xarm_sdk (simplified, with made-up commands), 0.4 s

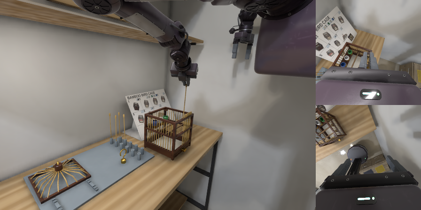R 439 -313 528, 0 0 -100, 0 -100 0, 110. L 469 39 390, 46 -60 -66, -79 -61 0, 7. Base. Camera -112 544 487, 83 -50 -27, -51 -86 4
right.set_servo_cartesian([439.1, -313.0, 528.0, -179.9, 0.1, 0.0])
right.set_gripper_position(850)
left.set_servo_cartesian([469.3, 39.2, 390.2, -180.0, -48.8, -52.6])
left.set_gripper_position(56)
base.move(0.0, 0.0, 0.0)

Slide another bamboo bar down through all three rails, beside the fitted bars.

right.set_servo_cartesian([439.1, -313.1, 527.9, -179.9, 0.1, 0.0])
left.set_servo_cartesian([469.7, 39.7, 381.0, -180.0, -48.9, -52.6])
left.set_gripper_position(52)
base.move(0.0, 0.1, 0.0)
